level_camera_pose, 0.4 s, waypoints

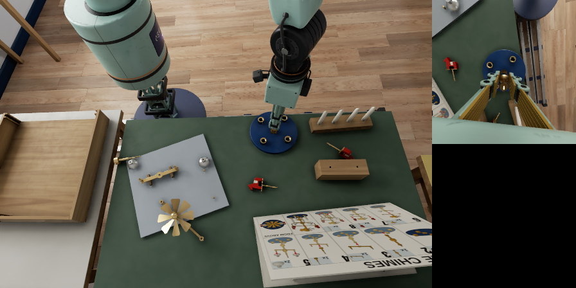R 131 707 402, 0 100 -1, 35 1 94, 26. Camera 1602, -9 91 41, 100 10 0
R533677351500600499535501594026

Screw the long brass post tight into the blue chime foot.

R533677350500600499535501594041
